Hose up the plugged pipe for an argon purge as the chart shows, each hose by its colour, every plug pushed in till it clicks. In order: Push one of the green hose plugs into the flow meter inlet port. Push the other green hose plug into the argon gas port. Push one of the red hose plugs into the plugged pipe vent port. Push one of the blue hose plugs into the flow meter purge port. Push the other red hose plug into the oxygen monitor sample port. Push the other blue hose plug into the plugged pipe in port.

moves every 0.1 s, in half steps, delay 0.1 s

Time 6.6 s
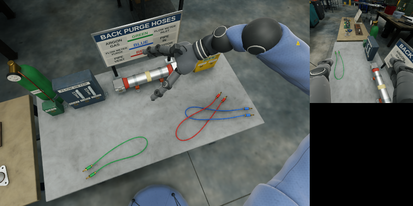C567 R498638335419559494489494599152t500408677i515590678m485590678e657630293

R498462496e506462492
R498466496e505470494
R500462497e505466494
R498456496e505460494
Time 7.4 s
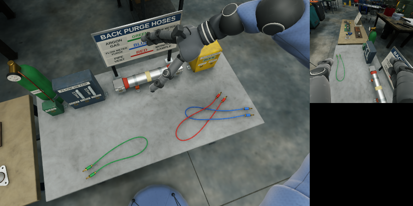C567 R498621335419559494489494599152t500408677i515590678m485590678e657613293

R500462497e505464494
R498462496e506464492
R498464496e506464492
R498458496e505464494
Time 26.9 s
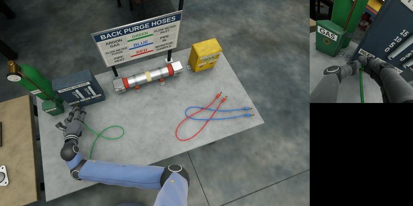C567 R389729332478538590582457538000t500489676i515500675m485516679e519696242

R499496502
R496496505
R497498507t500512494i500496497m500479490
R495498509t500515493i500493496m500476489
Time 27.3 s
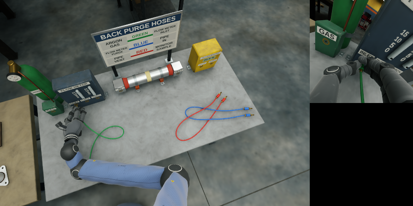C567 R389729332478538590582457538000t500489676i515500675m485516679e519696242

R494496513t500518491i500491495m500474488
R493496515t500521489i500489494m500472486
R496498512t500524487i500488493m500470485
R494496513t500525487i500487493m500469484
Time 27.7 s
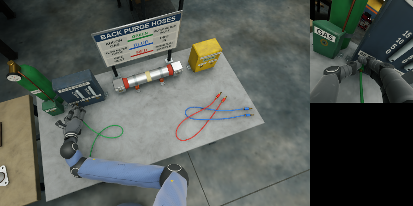C567 R388729334478538590582457538000t500490675i515499674m485515679e518696242

R493496518
R492498519t500524487e500492513
R494498521t500527484m500472487
R495496516
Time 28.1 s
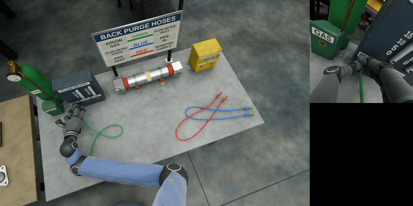C567 R388729336478538590582457538000t500490675i515498673m485515678e518695243

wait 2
R496496512t500514494i500494497m500485495
R498496506t500499500i500499500m500499500
R499496502t500498500i500501500m500501500
R501496496t500497500i500503500m500502500
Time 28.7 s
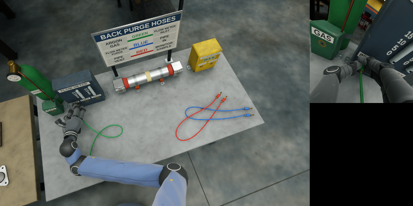C567 R388729336478538590582458538000t500490675i515499674m485516679e517695244

R503496487t500497499i500504500m500503499
R506494479t500493501i500514502m500506500
R507488475502496501500t500493501i500516503m500505499
R510480472500490500500t500494502i500515504m500502500e539484506
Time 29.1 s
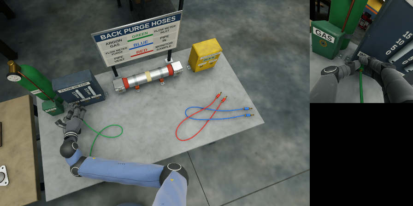C567 R389728334478538590582457538004t500485674i515504674m485520678e519696243

R513472464500486500500m500499500e558474508
R516468459500482500500t500498501i500505502m500498500e575466506
R518472458498474499500
R520480460498468499500t500499500i500502500
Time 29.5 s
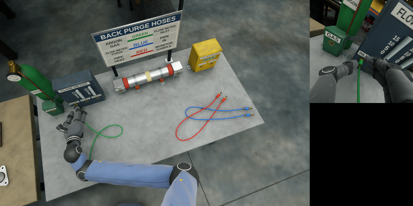C567 R391723327469538587578458546018t500479676i515518678m485522678e530691243

R522488464498464499500t500499500
R521490468498462499500
R521492468496462499500
R521494465496460499500e589408526
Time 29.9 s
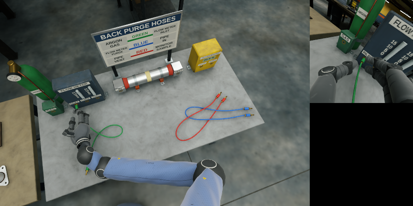C567 R396720319450539577564457564020t500478676i515520678m485521678e552678246

R521494465498460499500e579408526
R521494468498460499500
R522496469496460499500
R521496468496462499500
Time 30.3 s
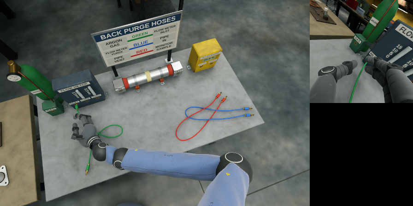C567 R400720312431541560543457579020t500478676i515520678m485521678e568661250

R521496468498462499500
R521500468498460499500
R521502468497460500500
R520502470498462499500
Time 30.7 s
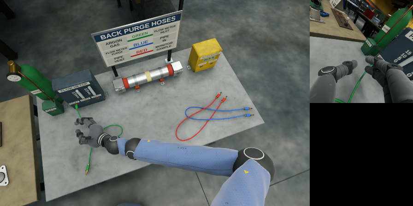C567 R404720304418542538519458589020t500478676i515520678m485521678e577647252

R521502471500462500500
R520500470500460500500
R521500471498460499500
R518502471498462499500e498472522
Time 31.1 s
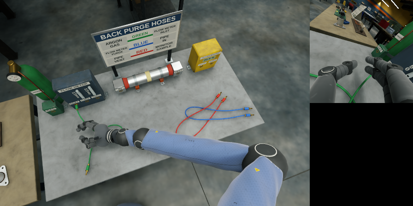C567 R409721297410542513494458590020t500478676i515520678m485521678e580639254

R518502471500462500500e492478522
R517500470499462502500e488484521
R517502470497462500500
R517504470498462499500
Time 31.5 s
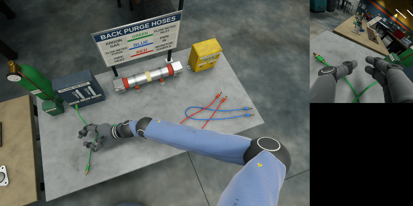C567 R413721290410542488469458585020t500478676i515520678m485521678e580634258

R518504471499462502500
R515504471499462502500
R514504470499462502500
R514506470497462500500
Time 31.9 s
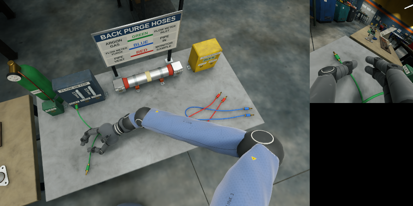C567 R417723283416541464447458574020t500478676i515520678m485521678e575633263

R514506470497462500500
R511506470499460502500
R507510469499460502500
R500514469497462500500
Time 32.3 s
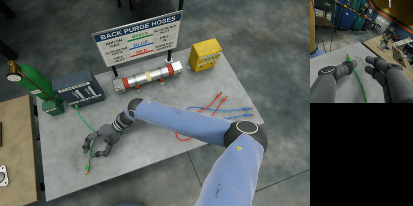C567 R421725276429539441430458557020t500478676i515520678m485521678e565634271

R493518471497462500500e404498561
R487522471497462500500
R483526473497462500500
R480526474499466502500
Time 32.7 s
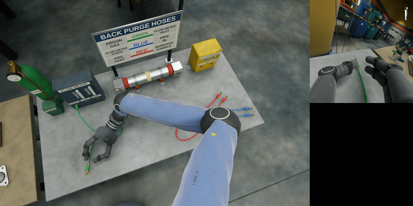C567 R421729269447537424417458537020t500478676i515520678m485521678e547634283

R479524478500470500500
R482520481498474499500
R483514486498480499500
R488510490500486500500
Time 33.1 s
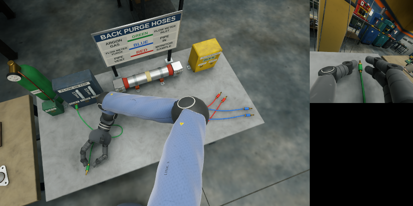C567 R418735264464534413412458519020t500478676i515520678m485521678e525635291

R493504492
hold
hold
R497498495
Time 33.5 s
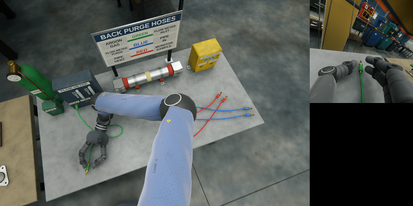C567 R416736263470534411411458514020t500478676i515520678m485521678e518635293

R493500492
R490500490
R490500490
R493500489
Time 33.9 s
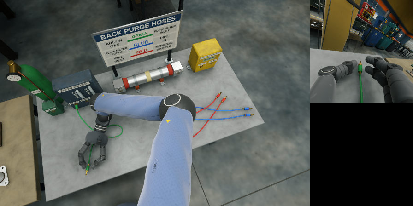C567 R415737262470534411410458514020t500478676i515520678m485521678e517635293

R495502491
R496506492
R497508495
R498510496
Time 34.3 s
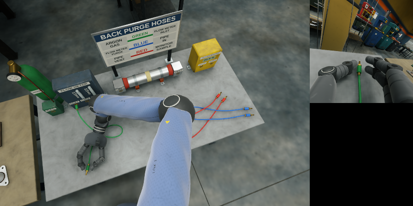C567 R414738260470534411410458514020t500478676i515520678m485521678e517636293

R500510497
R500508497
R498506496
R498504496
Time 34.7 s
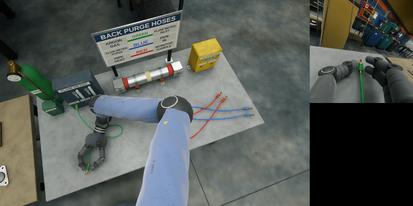C567 R414740260470534411411458514020t500478676i515520678m485521678e516638293

R500502497
hold
hold
R498502496t500504500i500496500m500495500
R498508496
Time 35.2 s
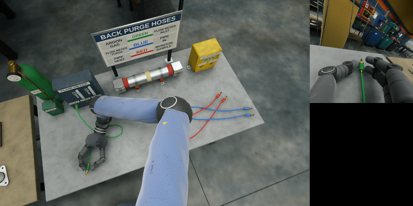C567 R414741260470534411410458514019t500479676i515520678m485521678e515638293

R498508499t500503501i500496500m500495500
R498508499t500502501i500495500m500501500
Rt500498501
Ri500495500
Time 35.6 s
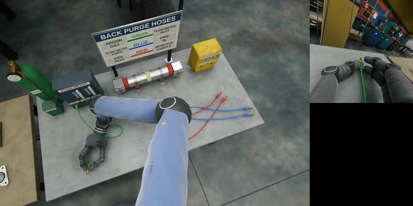C567 R414742260470534411410458514009t500486676i515516678m485517679e514639293

Rt500496501i500495500
Ri500495500
Ri500495500
Rt500501500i500499499m500497499
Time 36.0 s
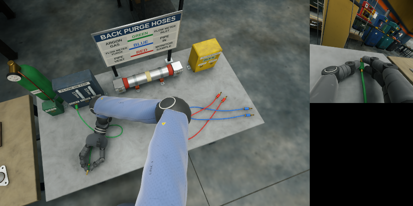C567 R414742260470534411410459514006t500486675i515510678m485519678e514639293

Rt500506498i500496497m500492497
Rt500511496i500493496m500489496
Rt500513494i500490496m500486495
R498502496t500521489i500485493m500478491
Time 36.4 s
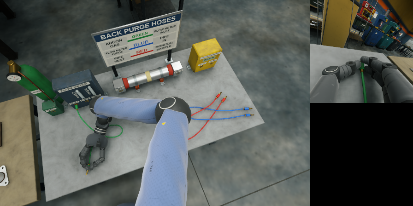C567 R414743260470535411410459514000t500489675i515505675m485518678e514639293

R498500496500500503500t500523487i500485492m500475489
R498496496500504503500t500524487i500485492m500473488
R498490496500508503500
R501480493499512502500m500473488
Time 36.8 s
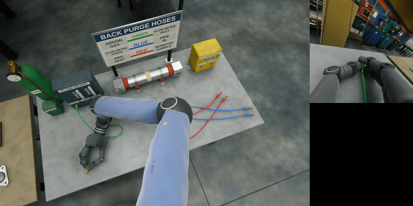C567 R414742260469535412410458515000t500491674i515500674m485518678e516639292

R502470494499518502500t500518490i500489494m500477490
R501464496499524502500t500513494i500493497m500481493
R500460500502530501500t500514493m500480492e598502461
R493464505502534501500t500518491i500490495m500477491e600506453
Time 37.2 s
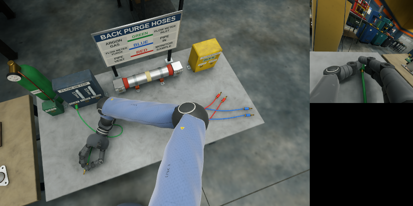C567 R413737260458535416413458526000t500491674i515501674m485518678e531640287

R490468510499538502500t500521488i500487493m500475489e598512446
R487472510499540502500t500523487i500485492m500473488e593512442
R486474511500540500500i500486492e586508441
R487474510500540500500t500524487i500486492e581506442
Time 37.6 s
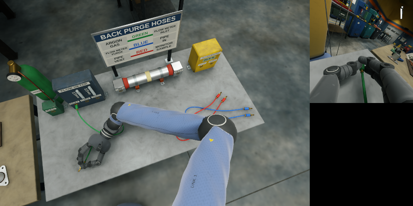C567 R411730262438535430423458548000t500491674i515500674m485517678e552642276

R487474510500540503500m500473487e577504444
R487474510500542503500e570502446
R485472509500542503500
R484474510500540503500
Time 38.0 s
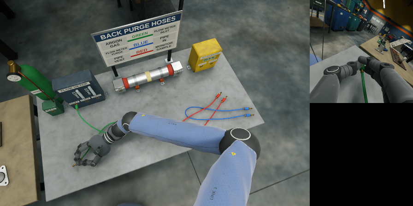C567 R408725265420536451440458568000t500491674i515500674m485517678e567642265

R484476510500540500500
R482478509500540500500
R484480510502540501500
R481484510500540503500
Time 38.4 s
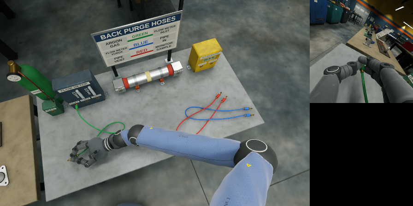C567 R404720269410536476461458582000t500491674i515500674m485517678e576643256

R478486511500540503500
R477488512502540501500
R477488512500540500500e500526477
R477492512500540500500
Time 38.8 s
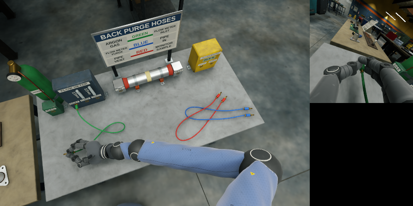C567 R399717273406535503487457589000t500491674i515500674m485517678e579647250

R474496513503540500500
R473498514503540500500
R475498515502540501500
R473498514502540501500
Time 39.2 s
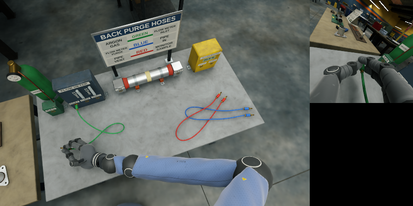C567 R394717277411535530513457589000t500491674i515500674m485517678e576657245

R470498514500540500500
R472498516500540500500e440588459
R472500516501540498500e430594453
R472500516501540498500e414600444
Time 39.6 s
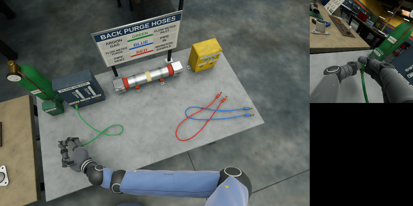C567 R389716282423535553538458582000t500491674i515500674m485517678e566674237

R472500516501542498500t500523487m500472487e401602441
R472500516503540500500e390592452
R469502516503538500500e381588450
R468504520501538498500e370584441
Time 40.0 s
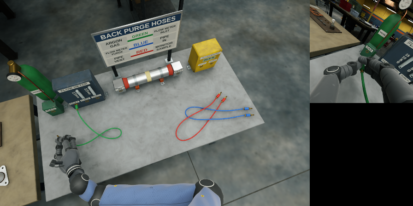C567 R384717287441535573559457569000t500491674i515500674m485517678e546694227

R465508521501538498500e361576439
R459514526501536498500e354566446
R452520533501536498500e347554453
R447526540498534499500e347540463
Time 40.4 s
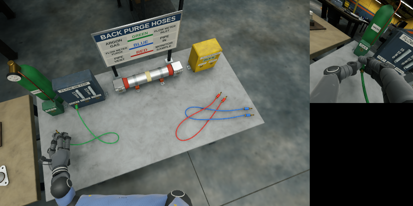C567 R377719293461534585574457551000t500491674i515500674m485517678e518709216

R444532550498530499500e360522482
R446532557501522498500e381512491
R456524557501514498500e409512473
R469518547500508500500e433512461
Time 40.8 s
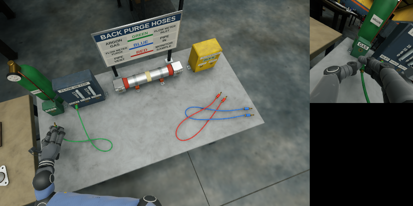C567 R366726305480535592583457535000t500491674i515500674m485517678e490715211

R479510535500504500500e458504482
R487506523e479498504
R493502512
Rt500520490i500488494m500474488
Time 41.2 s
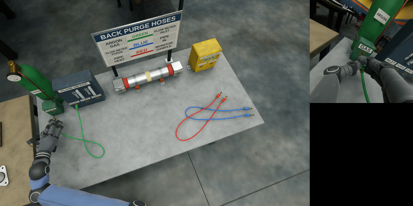C567 R361730314484535592585457531000t500491674i515500674m485517678e480716207

Rt500515493i500492496m500478490
Rt500509496i500496498m500482493
R498496496t500507497i500498499m500484494
hold
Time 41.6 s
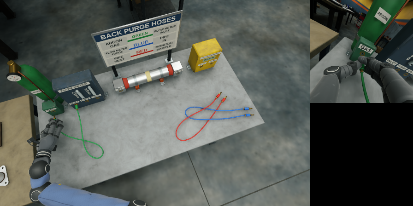C567 R361730315483535592585457531000t500491675i515500674m485517678e480716207

R497496500
R495496506500502500500
R494496511
R493494512498502499500
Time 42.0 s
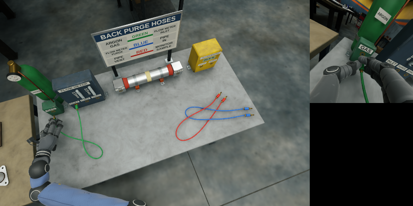C567 R361730315484535592585457531000t500490675i515501675m485517678e479716207

R494494511
R494496508500502500500
R495496506
R495496506
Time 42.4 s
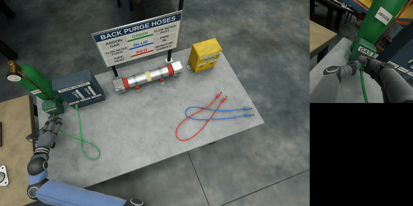C567 R360729318485535592585457530000t500490675i515501675m485517678e476716208

R497498507
R497496507
R498496506
R496498505
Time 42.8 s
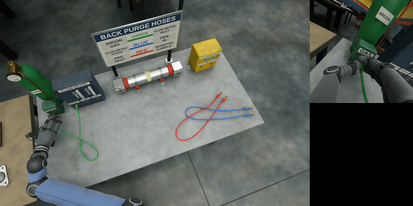C567 R359729321485535592585457530000t500490675i515501675m485517678e475715209

R497498503
hold
R498496499
hold
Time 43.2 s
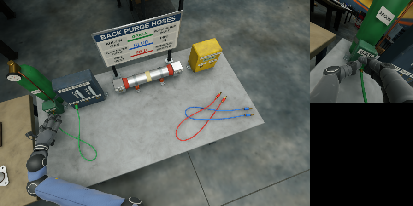C567 R358729322485535592585457530000t500490675i515501675m485517678e474715210

hold
R500498500
R499498502e500496510
R498496506
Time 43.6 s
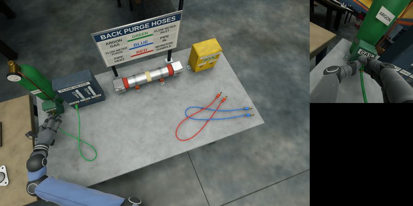C567 R358729322485535592585457530000t500490675i515501675m485517678e474715210

R497496507t500512495i500494498m500482493
R497498510t500515493i500492496m500480491
R494498513t500518491i500490494m500477490
R494496513t500521489i500488493m500475488
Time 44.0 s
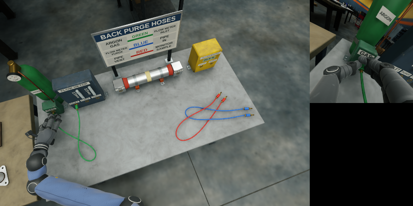C567 R358729323485535592585457530000t500490675i515500675m485516678e474715211

R496496512t500523487i500486492m500473487
R494496513t500524487i500486492m500472487
R493498518
R492498519t500525486m500474489
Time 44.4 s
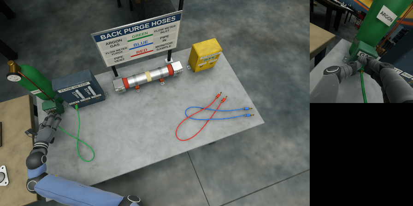C567 R357729324486536592585457530000t500491674i515499674m485516677e473714212

R494498521
R495496516
hold
hold
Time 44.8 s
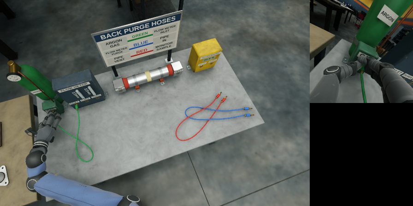C567 R357729325486536592585457530000t500492674i515499674m485516678e472714212

R496496512t500513494i500493497m500486496
R498496509t500499500i500499500m500499500
R499496504t500498500i500501500m500501500
R501498498t500498500i500503500m500502499e505498507
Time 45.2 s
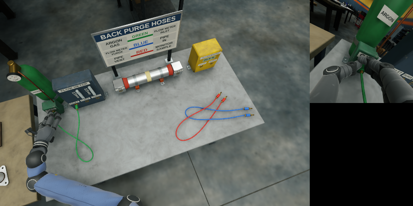C567 R357729326486536592585457530000t500490674i515499674m485518678e472714212

R502496491t500497500i500505501m500503500
R505494484t500494501i500513502m500506500
R507488475500502500500t500493502i500516503
R510478469t500493502i500514503m500501500
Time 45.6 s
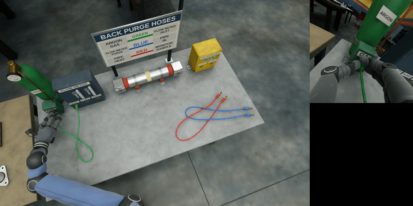C567 R358729324486535592585457530007t500485675i515507675m485522678e474714212

R516470464500504500500i500509503m500497500
R528468466497506500500t500497501i500505502e497512462
R552472480493510499500i500503501m500498500e491516441
R575480496489516501500t500499500e481518418
